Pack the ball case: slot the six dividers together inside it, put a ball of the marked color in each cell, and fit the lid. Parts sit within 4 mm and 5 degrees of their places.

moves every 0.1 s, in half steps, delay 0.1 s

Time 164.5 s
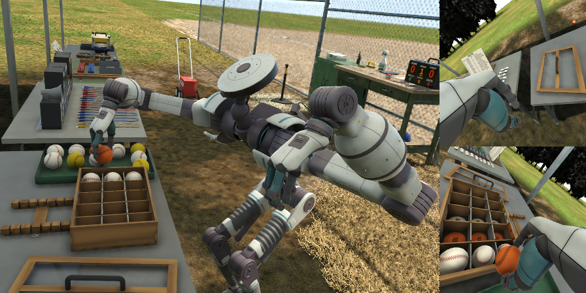C521 R398648596501600501468501405043t521514653i521600654m509556579e408627731 L546602450500600500572500569014t521460654i534425655m509425655e650619495

R493500389498482501500
R493502397500482502500
R494510412500482502500
R496522435498486501500
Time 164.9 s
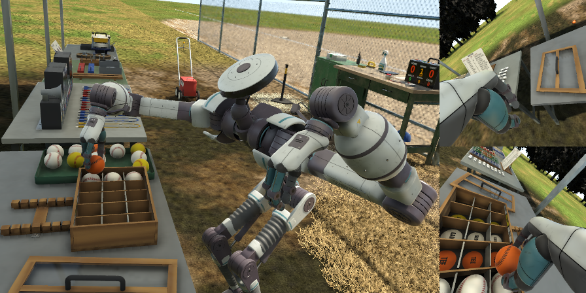C521 R397649574500600501482501402043t521514653i521600654m509556579e399630708 L546603450500600500572500569014t521460654i534425655m509425655e650619495

R498536460
R497534481
R500516492
R500502498
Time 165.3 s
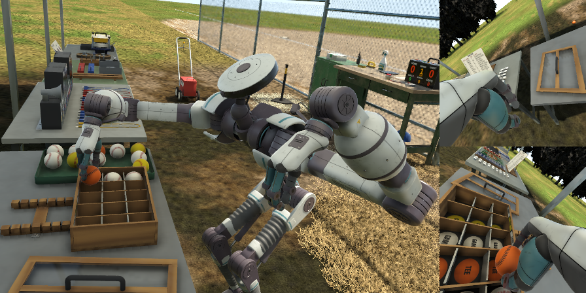C521 R397655568500600500485500401043t521514653i521600654m509556579e398633703 L546602450500600500572500569014t521460654i534425655m509425655e650619495

hold
R500500502
hold
hold
